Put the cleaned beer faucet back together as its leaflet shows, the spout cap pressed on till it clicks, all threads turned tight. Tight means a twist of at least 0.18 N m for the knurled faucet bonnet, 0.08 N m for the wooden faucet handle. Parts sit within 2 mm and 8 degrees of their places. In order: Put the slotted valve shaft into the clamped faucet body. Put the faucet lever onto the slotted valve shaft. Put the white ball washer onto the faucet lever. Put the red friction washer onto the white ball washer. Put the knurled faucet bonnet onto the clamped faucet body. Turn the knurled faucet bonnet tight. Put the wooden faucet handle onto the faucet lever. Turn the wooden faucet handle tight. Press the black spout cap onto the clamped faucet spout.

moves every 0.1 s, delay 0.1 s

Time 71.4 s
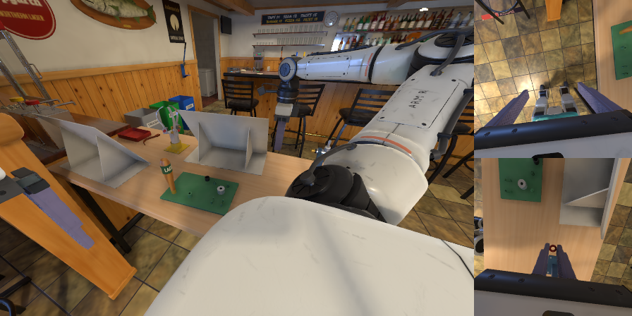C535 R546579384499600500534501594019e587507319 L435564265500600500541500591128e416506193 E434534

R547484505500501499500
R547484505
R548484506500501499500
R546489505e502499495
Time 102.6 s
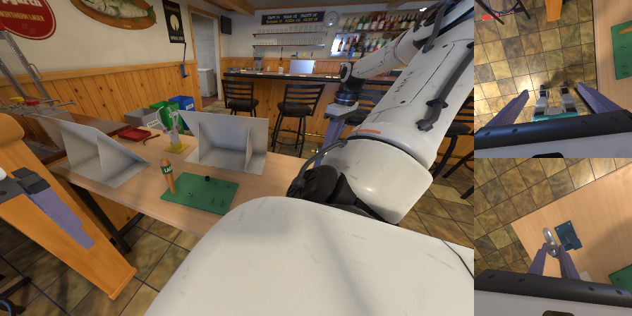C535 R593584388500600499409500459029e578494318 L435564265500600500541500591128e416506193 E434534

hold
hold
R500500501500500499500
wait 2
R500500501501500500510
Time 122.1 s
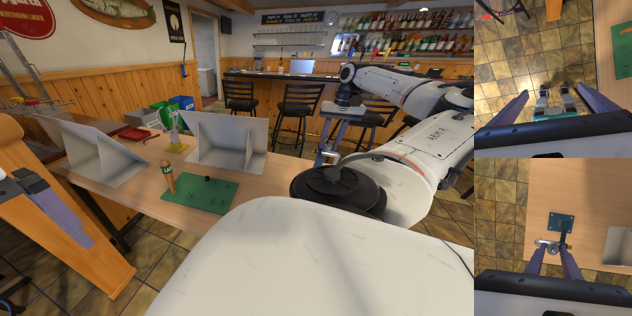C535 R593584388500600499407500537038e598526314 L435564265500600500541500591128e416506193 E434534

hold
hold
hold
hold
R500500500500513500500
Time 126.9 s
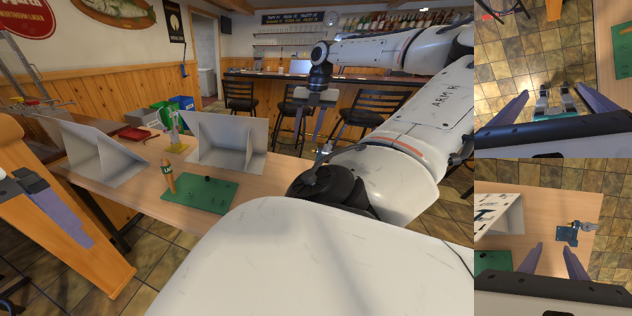C535 R558571383501600500592499461054e587503315 L435564265500600500541500591128e416506193 E434534

R447499492500489501500
R446499492500489501500
R447499492500489501500
R447499492500489501500
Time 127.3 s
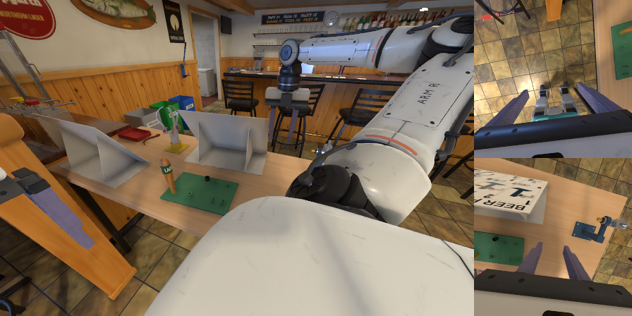C535 R534570379501600500597499478054e581503324 L435564265500600500541500591128e416506193 E434534

R446499492500489501500
R447499492500490501500
R447500492500490501500e472503525
R446500492500489501500e468503525
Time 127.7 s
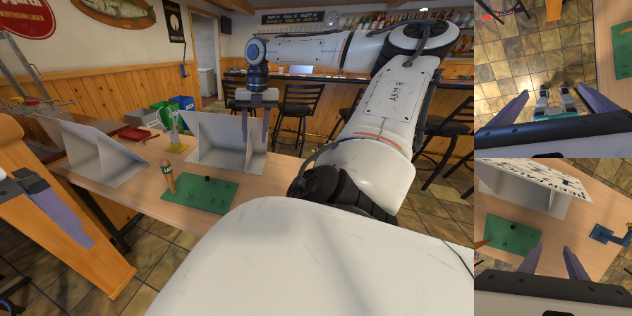C535 R510570375501600500600499494054e570504335 L435564265500600500541500591128e416506193 E434534

R446499492500489501500e464501523
R447498493500489501500e461495517
R447498493500489501500e457488511
R446498493500489501500e454485506
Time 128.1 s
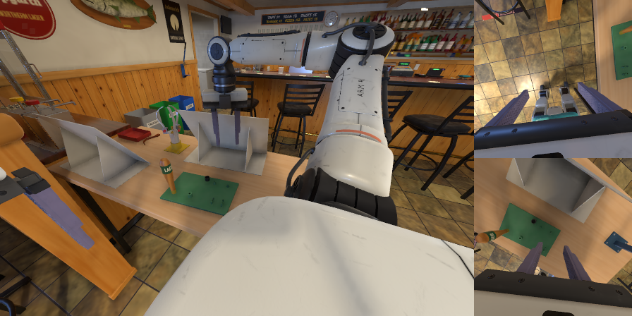C535 R486569371501600500599499511054e552501343 L435564265500600500541500591128e416506193 E434534

R446499492500489501500e452485502
R445499492500489501500
R445499493500490502500
R447502493500490502500e453499499
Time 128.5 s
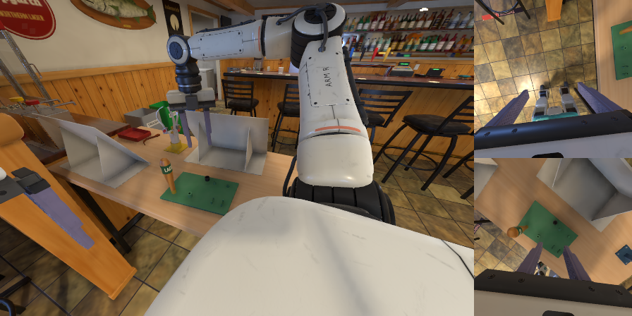C535 R462569367502600499596498527054e529496343 L435564265500600500541500591128e416506193 E434534

R449505493501491501500e456510503
R457510494501494501500e463515504
R467515496500496501500
R476515497e479511501
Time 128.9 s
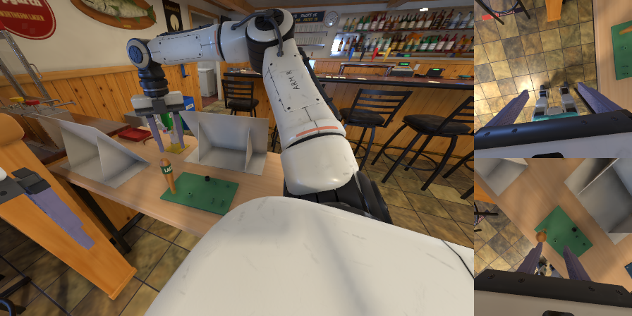C535 R442573364502600499593499538054e512501343 L435564265500600500541500591128e416506193 E434534

R482514498e486512503
R490509500
hold
hold
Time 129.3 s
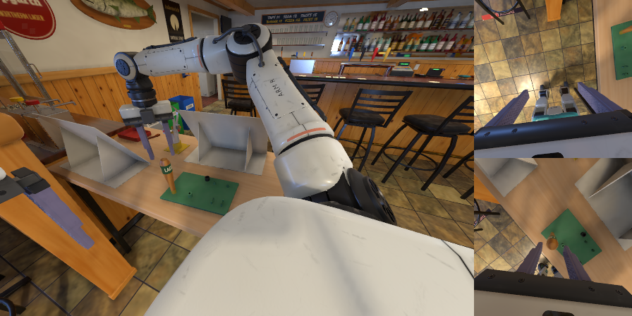C535 R436578363501600499592499539054e507504344 L435564265500600500541500591128e416506193 E434534

hold
R500510499
R500521498
R500524499501500501500
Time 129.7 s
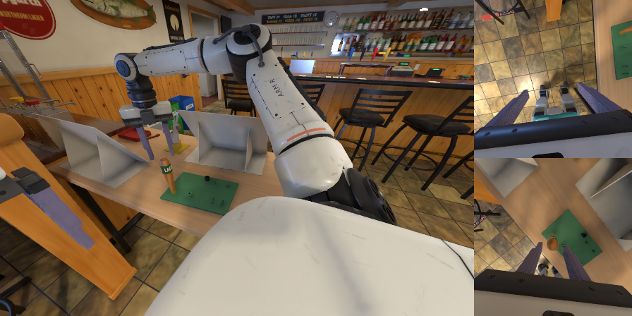C535 R436581363501600499592499539054e507505345 L435564265500600500541500591128e416506193 E434534

R500522500
R500521500
R500519500
R500515500
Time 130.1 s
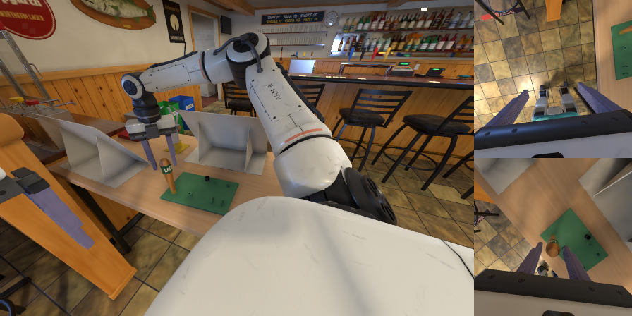C535 R436590363500600500592500539054e507508346 L435564265500600500541500591128e416506193 E434534

R501510500
R501504500
R500501500
hold
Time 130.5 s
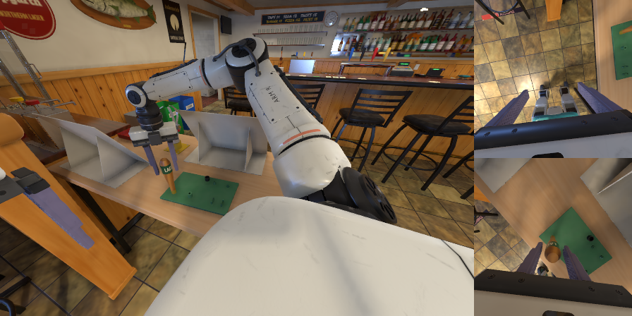C535 R436594363500600500592500539054e507509347 L435564265500600500541500591128e416506193 E434534

hold
R500500500500500500493
hold
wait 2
R500500500500500500493
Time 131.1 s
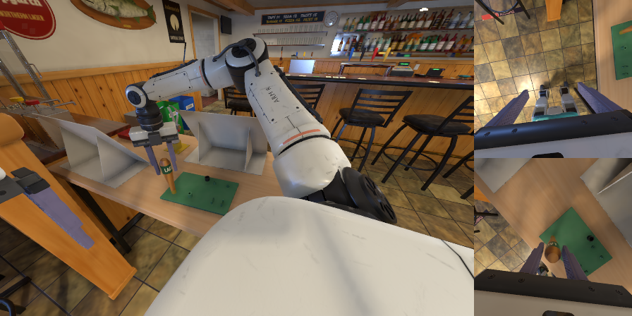C535 R436594363500600500592500539047e507509347 L435564265500600500541500591128e416506193 E434534

hold
R500499500500500500493
hold
R499500500500500500493
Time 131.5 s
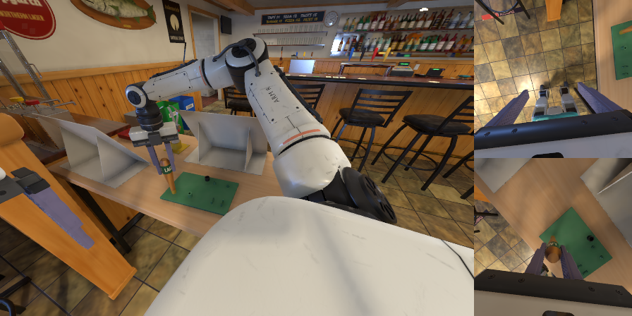C535 R436594363500600500592500539035e507509347 L435564265500600500541500591128e416506193 E434534

hold
hold
hold
R501491500
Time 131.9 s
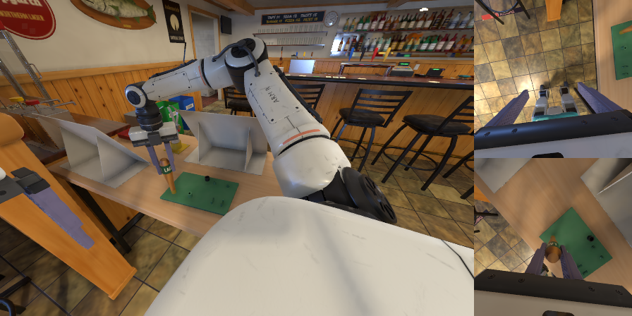C535 R436594363500600500592500539035e507509347 L435564265500600500541500591128e416506193 E434534

R501482500
R501476500
R503474500
R513473502
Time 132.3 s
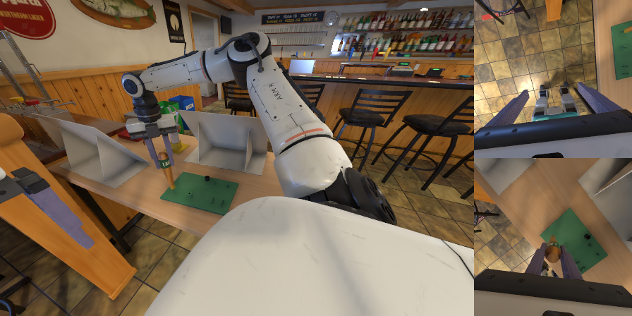C535 R436585363500600500592500539035e509506346 L435564265500600500541500591128e416506193 E434534

R526474504
R540479506
R549483508499501499500
R552486508
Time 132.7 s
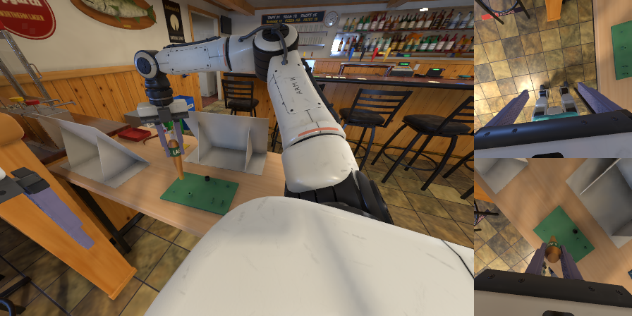C535 R453575366499600500592501538035e526504348 L435564265500600500541500591128e416506193 E434534

R552486508500501499500
R552485508
R552485508500501499500
R552486509
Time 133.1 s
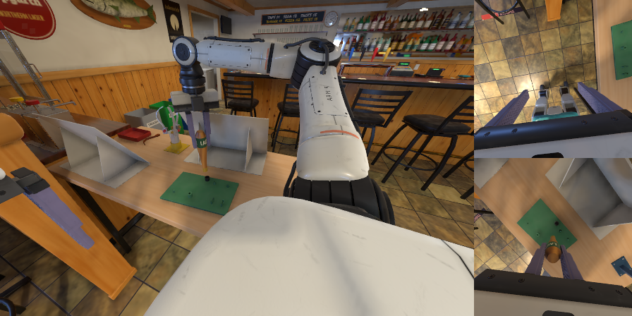C535 R475568369499600500593501537035e548513350 L435564265500600500541500591128e416506193 E434534

R550487509500501498500e532541504
R539490506500501498500e519536504
R528493504e511521501
R522494503e510505497
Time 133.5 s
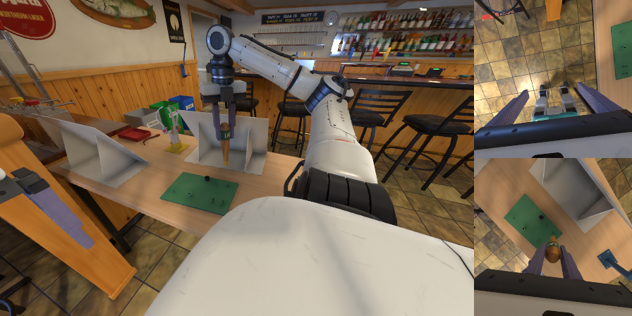C535 R493564372499600500593501536035e558528351 L435564265500600500541500591128e416506193 E434534

R521493503e514496493
R523493504500501500500e517494491
R528492505500501500500e522491487
R533490506e527480480
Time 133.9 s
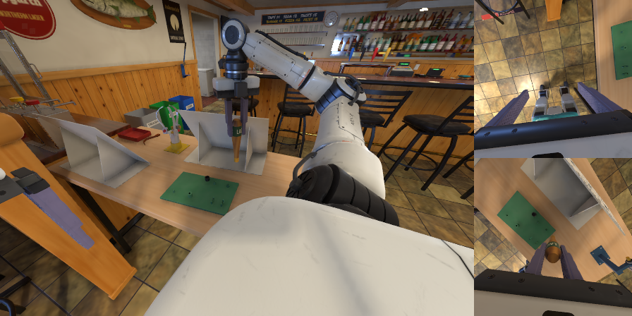C535 R503561374500600500593500536035e566526347 L435564265500600500541500591128e416506193 E434534

R537489505500501499500e529471473
R544488506e529467467
R549486508500501500500e527466462
R551485508e521467461
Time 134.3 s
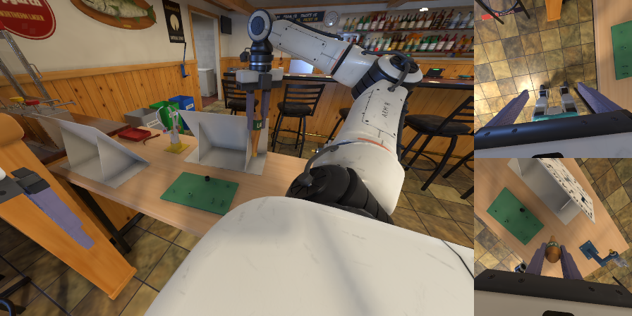C535 R522556377500600500594500534035e578512333 L435564265500600500541500591128e416506193 E434534

R552485508500501500500e514469464
R552484508e511479471
R551484509501501499500e509492481
R551485509e508499488
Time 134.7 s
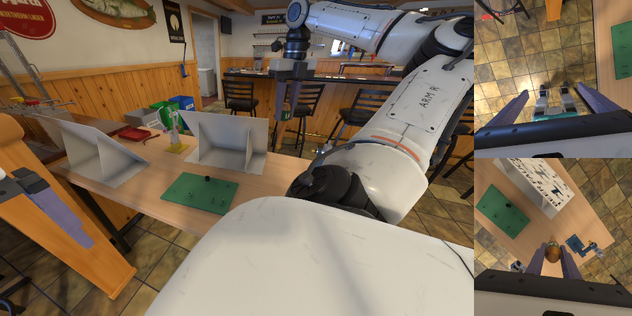C535 R546549381499600500594501533035e584504320 L435564265500600500541500591128e416506193 E434534

R551486508500501499500e506500492
R551486508e504500495
R551486508500501499500e501500498
R549491508
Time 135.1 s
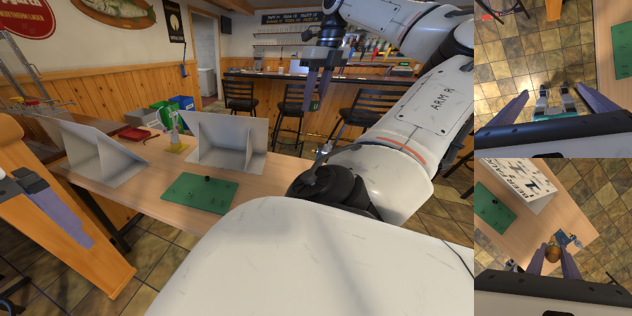C535 R569542384499600500595501532035e586504317 L435564265500600500541500591128e416506193 E434534

R545496508
R539502507
R533506506500501499500
R526508505
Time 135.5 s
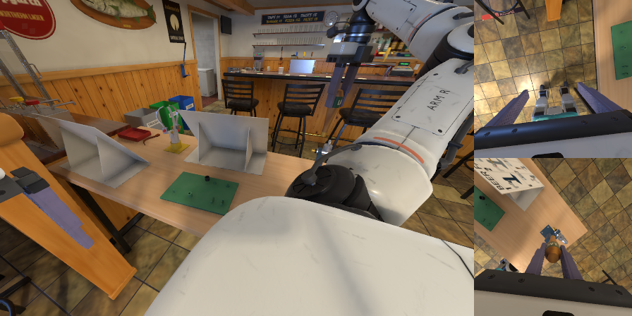C535 R587543387499600500595501531035e587506319 L435564265500600500541500591128e416506193 E434534

R520508504
R511505502
hold
hold
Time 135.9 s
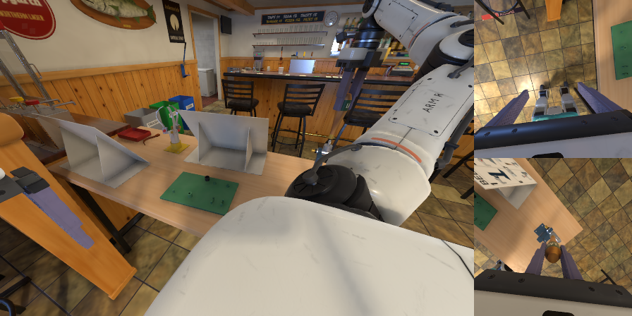C535 R592545388500600500595500531035e587507319 L435564265500600500541500591128e416506193 E434534

hold
hold
R500501500
R501503500
R501505500
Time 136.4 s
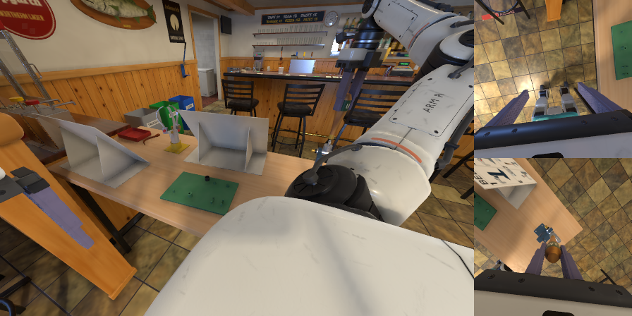C535 R593545388500600500595500531035e587508319 L435564265500600500541500591128e416506193 E434534

R500505500
R500504500
R500504500
R500504500
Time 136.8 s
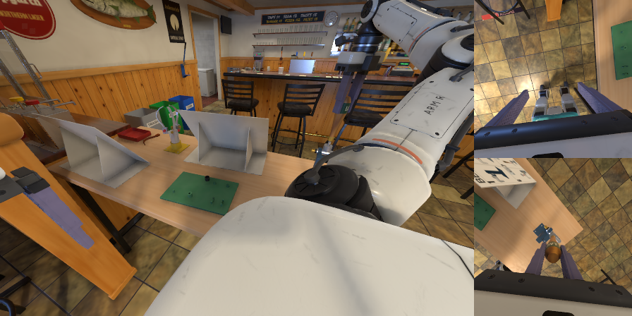C535 R593548388500600500595500531035e588509319 L435564265500600500541500591128e416506193 E434534

R500504500
R500504499
R500504500
R500502500
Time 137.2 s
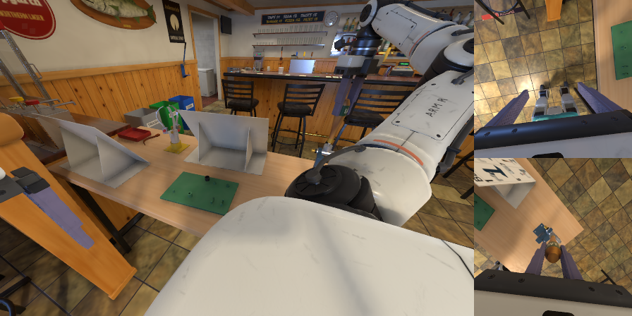C535 R593550388500600500595500531035e589510318 L435564265500600500541500591128e416506193 E434534

Re499496498
hold
hold
R500500501500522500500
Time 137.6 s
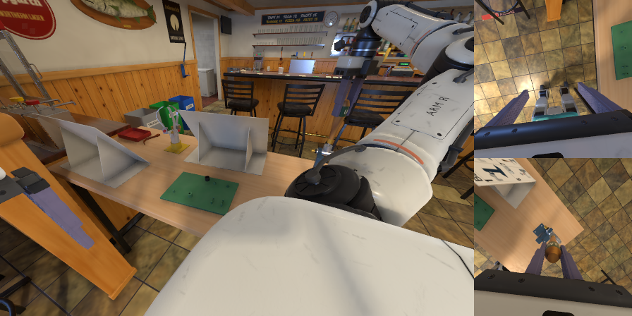C535 R593550388500600500595500531035e589509318 L435564265500600500541500591128e416506193 E434534

R500500501500544500500
R500500501500551500500
R500500501500552500500
R500500501500552500500e497492497
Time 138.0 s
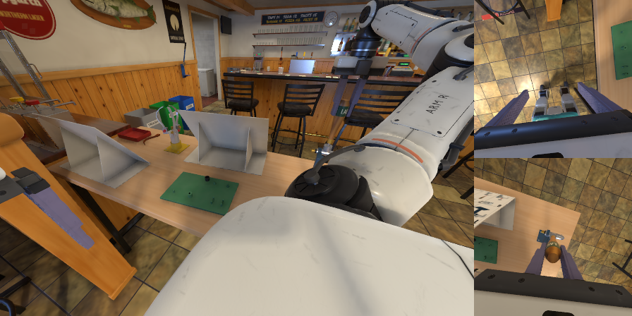C535 R593550388500600500591500460035e589508318 L435564265500600500541500591128e416506193 E434534

R499500501500552500500
R499500501500552500500
R500500502500552500500
R500500502500552500500
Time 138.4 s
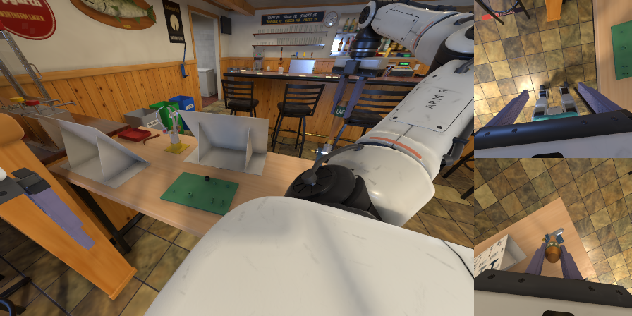C535 R592550388500600500535500406035e587505317 L435564265500600500541500591128e416506193 E434534

R500500502500551500500e494491498
R500500502500551500500
R500500502500552499500
R500500502500552500500
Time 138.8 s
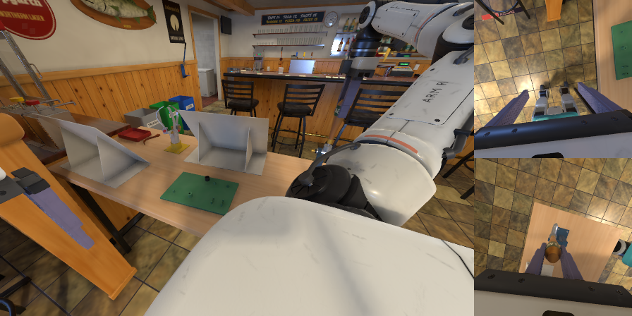C535 R593550388500600500457500410035e585501316 L435564265500600500541500591128e416506193 E434534

R500500502500552500500
R500500502500552499500e492489500
R501500502500548500500
R501500502500529500500
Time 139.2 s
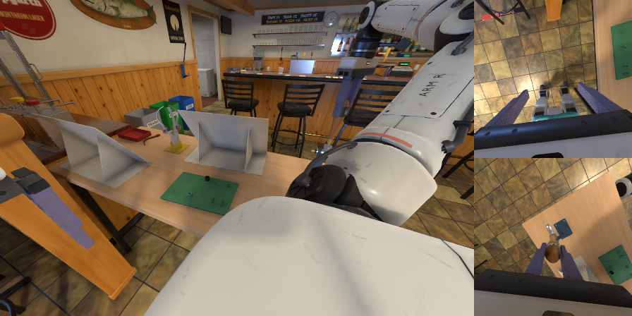C535 R593550388500600500406500465035e583497315 L435564265500600500541500591128e416506193 E434534

R500500502500510500500
hold
hold
R500500501500500500500 L500499501
hold
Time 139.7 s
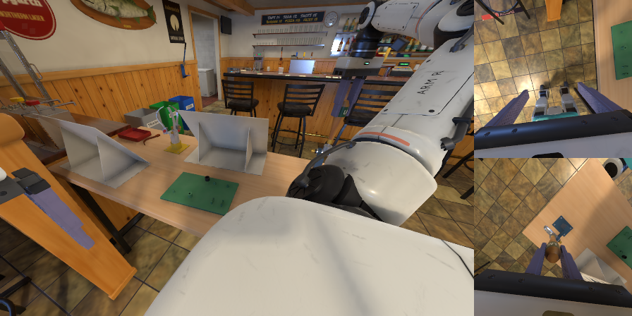C535 R593550388500600500403500474035e583497315 L435564265500600500541500591128e416506193 E434534

hold
L500500500
R500500501500499500510
R500500501500499500509
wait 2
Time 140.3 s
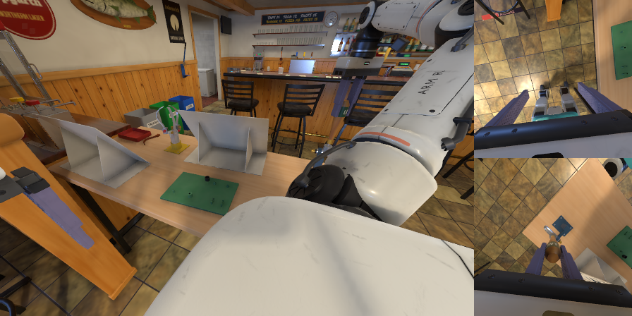C535 R593550388500600501403500475041e583497315 L435564265500600500541500591128e416506193 E434534

hold
hold
R500500499500498500500
R500499500500480500500
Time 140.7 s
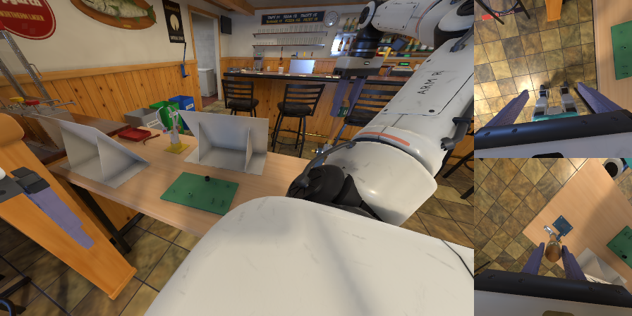C535 R593550388500600500404500473044e583497315 L435564265500600500541500591128e416506193 E434534

R501499501500456500500
R501500501500445500500
R500500500500443500500
R500500500500443500500e504507502
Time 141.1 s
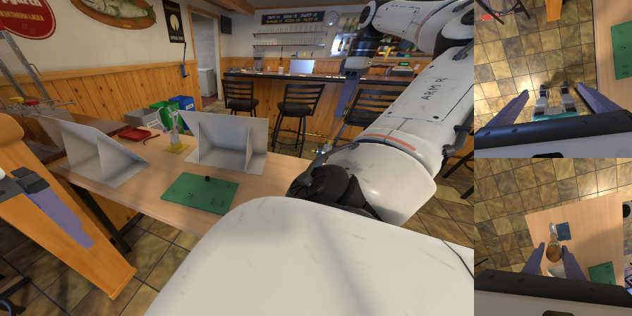C535 R593550389500600501449500414044e585501316 L435564265500600500541500591128e416506193 E434534

R500500500500443500500
R500500500500443500500
R500501500500443500500
R500500500500443500500e502505503
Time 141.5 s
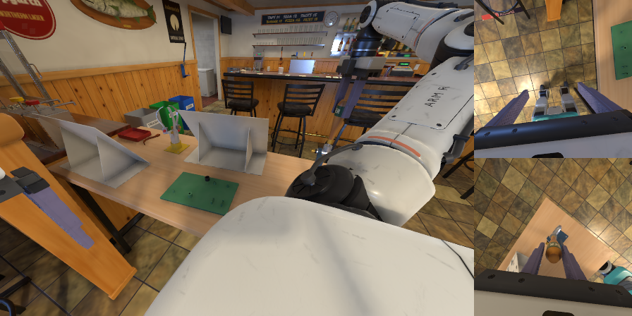C535 R593550389500600501534501406044e588505317 L435564265500600500541500591128e416506193 E434534

R500500500500443500500
R500500500500443500500
R500500500500443499500
R500500500500443499500
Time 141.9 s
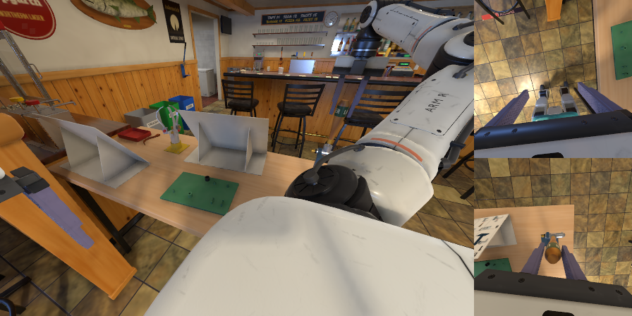C535 R593550389500600501594500466044e589508318 L435564265500600500541500591128e416506193 E434534

R500500500500443500500e501504502
R500500500499443500500
R500500500500443500500
R500500500500442500500e500497498
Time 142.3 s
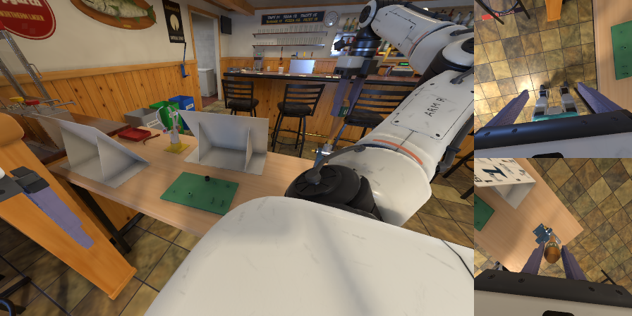C535 R593550389500600500586500551044e589510319 L435564265500600500541500591128e416506193 E434534

R500500499500442500500
R500499499500443500500e500501500
R500500501500443500500e499500500
R500500501500443500500e498495499
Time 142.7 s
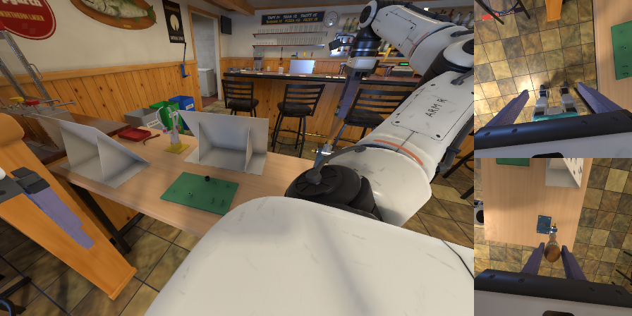C535 R593550389500600500515500599044e589510319 L435564265500600500541500591128e416506193 E434534

R500500500500443500500
R500500499500443500500
R500500500500443500500
R500500500500443500500e501503501
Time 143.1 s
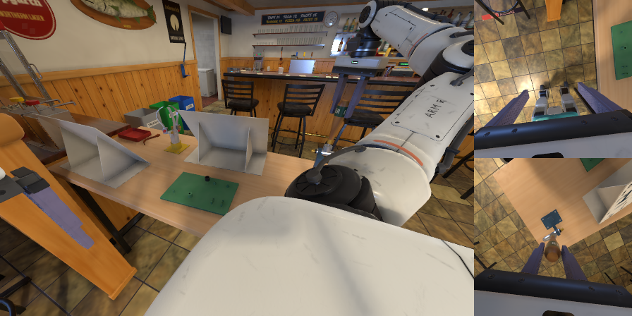C535 R593550388500600500434500575044e590511319 L435564265500600500541500591128e416506193 E434534

R500500500500444500500
R500500500500462500500
R500500500
R500500500500498500500
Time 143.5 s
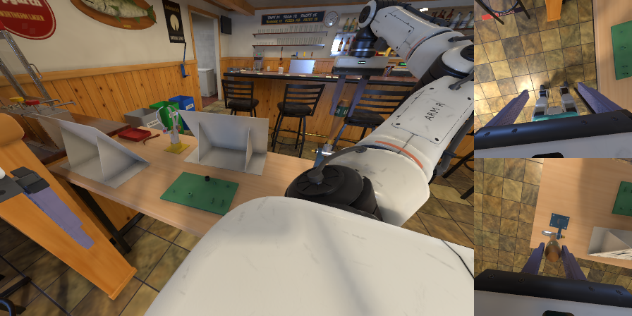C535 R593550388500600500404500528044e590512319 L435564265500600500541500591128e416506193 E434534

hold
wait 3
R500501500
hold
hold
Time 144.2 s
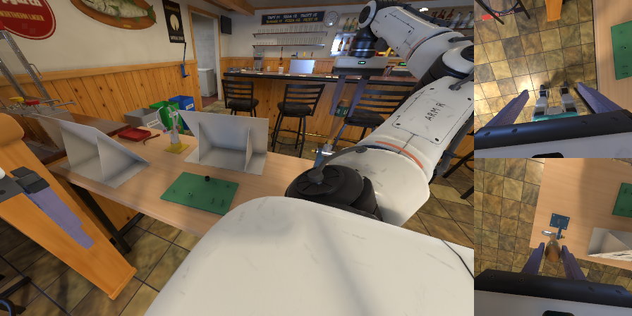C535 R593550388500600500404500528044e590512319 L435564265500600500541500591128e416506193 E434534

R500500500500500500493
hold
hold
R500500500500500500493
R500500500500500500493
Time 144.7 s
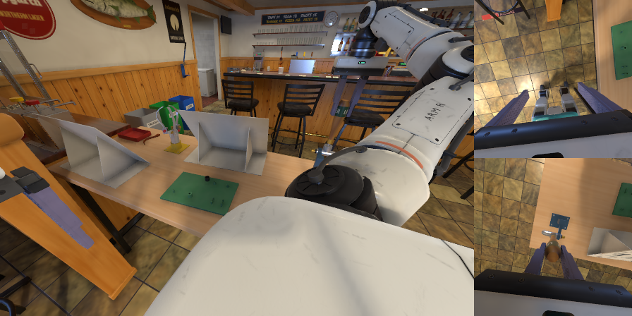C535 R593550388500600500404500528035e590512319 L435564265500600500541500591128e416506193 E434534

hold
R500500500500501500500
R500500500500520500493
R500500500500544500504e497489495
R500500500500555500500e495483493
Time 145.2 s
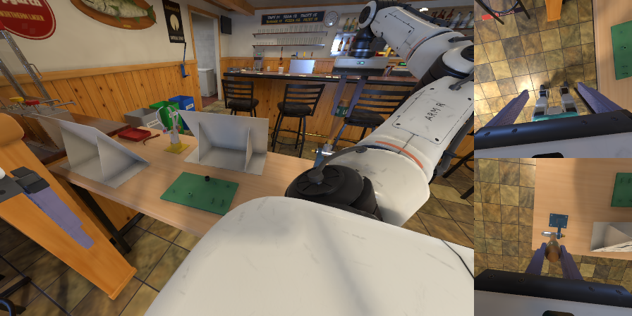C535 R593550388500600500419500558035e589510318 L435564265500600500541500591128e416506193 E434534

R500500500500557500500
R500500500500557500500
R499500501500558500500e496492498
R499500501500558500500
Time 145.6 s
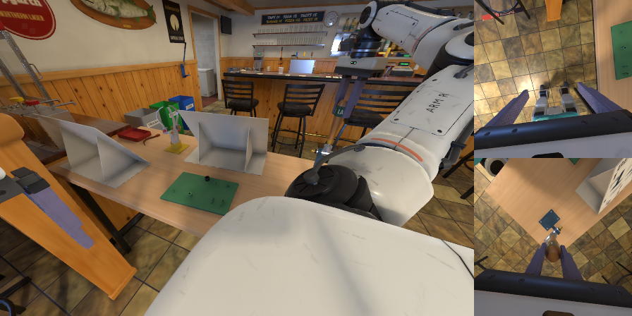C535 R593550388500600500493500600035e588506317 L435564265500600500541500591128e416506193 E434534

R499500501500558500500
R499500501500557500500e496491498
R499500502500557500500
R499500502500558500500
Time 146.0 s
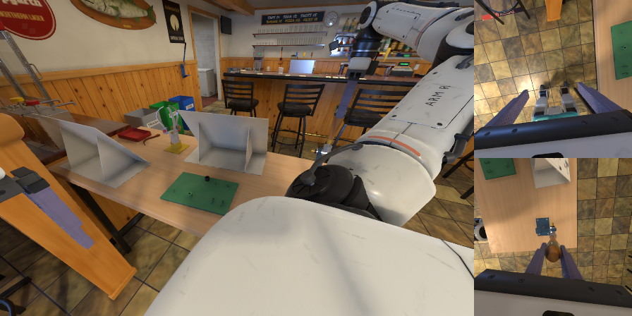C535 R593550388500600500573500568035e586503316 L435564265500600500541500591128e416506193 E434534

R500500502500558500500
R500500503500558500500
R500500503500558499500
R500500503500558499500e492490500
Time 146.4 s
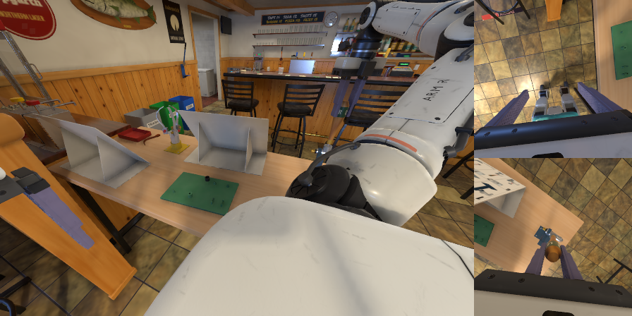C535 R593550388500600500599500486035e585500315 L435564265500600500541500591128e416506193 E434534

R501500503500558500500
R501500502500557500500
R501500502500557500500e489489501
R502500502500558500500
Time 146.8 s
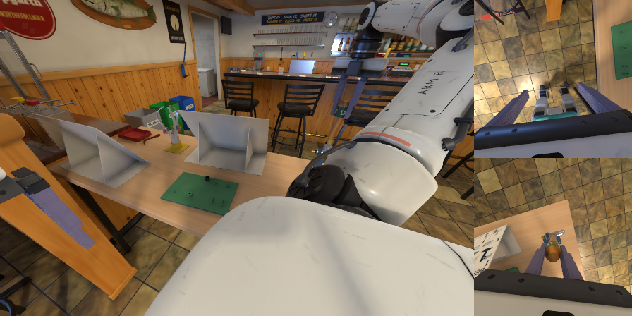C535 R592550388500600500552500414035e581495315 L435564265500600500541500591128e416506193 E434534

R502500502500558500500
R502500502500558500500e498498501
R502500501500558500500e502502501
R502500501500558500500e501501501
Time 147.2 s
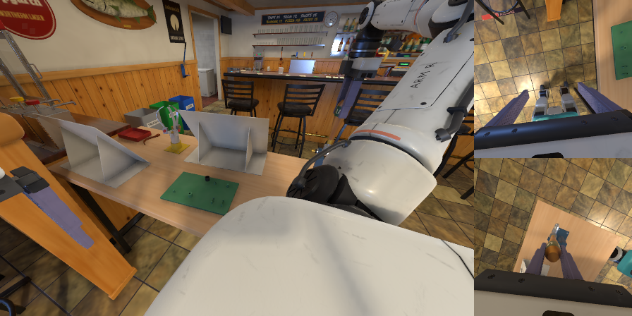C535 R592550388500600500466500406035e580493315 L435564265500600500541500591128e416506193 E434534

R502500501500558500500e501501501
R502500500500558500500
R502500500500556500500
R501500500500538500500
